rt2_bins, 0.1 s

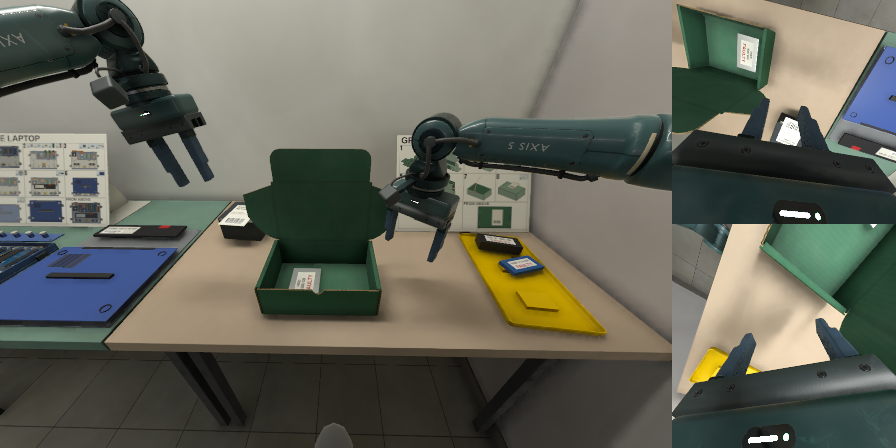R 481 -154 128, 3 1 -100, 69 72 3, 84. L 508 253 262, 0 -21 -98, 2 98 -21, 40. Base. Camera 119 -1 406, 84 -1 -54, -1 -100 0

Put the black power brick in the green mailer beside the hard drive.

0 133 109 128 129 128 111 59 128 128 128 128 128 128 161 128 128 128
